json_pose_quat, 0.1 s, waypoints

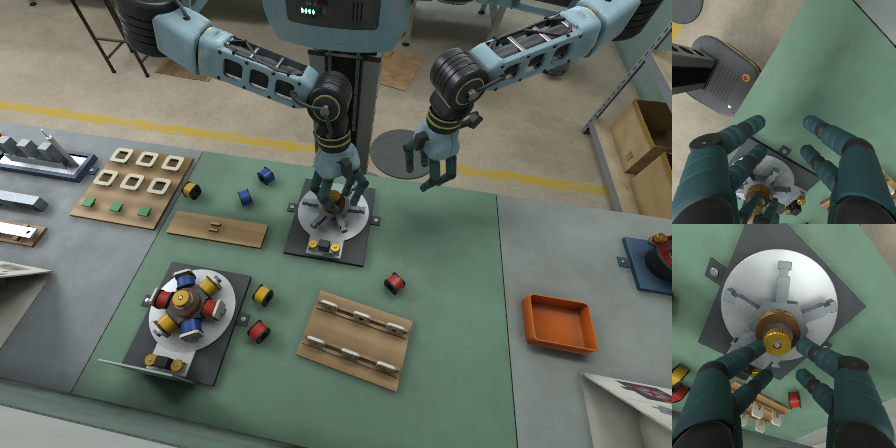R 430 81 83, 18 13 -98, -60 80 -1, 29, tips 18 -25 132, 19 20 131, -19 21 131, -19 -21 131. L 355 247 115, 0 0 -100, 82 58 0, 38, tips 19 27 131, 19 -27 131, -19 -27 131, -19 27 131. Base. Camera 839 146 647, -52 -10 -85, -19 98 0
{"right": {"position": [0.430, 0.081, 0.083], "rotation": [0.106, -0.317, 0.942, 0.032], "gripper": 0.029, "thumb": [0.018, -0.025, 0.132], "index": [0.019, 0.020, 0.131], "middle": [-0.019, 0.021, 0.131], "ring": [-0.019, -0.021, 0.131]}, "left": {"position": [0.355, 0.247, 0.115], "rotation": [0.001, 0.460, 0.888, 0.000], "gripper": 0.038, "thumb": [0.019, 0.027, 0.131], "index": [0.019, -0.027, 0.131], "middle": [-0.019, -0.027, 0.131], "ring": [-0.019, 0.027, 0.131]}, "base": [0.000, 0.000, 0.000]}

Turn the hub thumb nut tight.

{"right": {"position": [0.417, 0.051, 0.083], "rotation": [0.103, -0.316, 0.942, 0.036], "gripper": 0.025, "thumb": [0.019, -0.021, 0.131], "index": [0.019, 0.021, 0.131]}, "left": {"position": [0.353, 0.245, 0.116], "rotation": [0.003, 0.459, 0.888, -0.001], "gripper": 0.039, "thumb": [0.019, 0.027, 0.132], "ring": [-0.019, 0.027, 0.130]}}
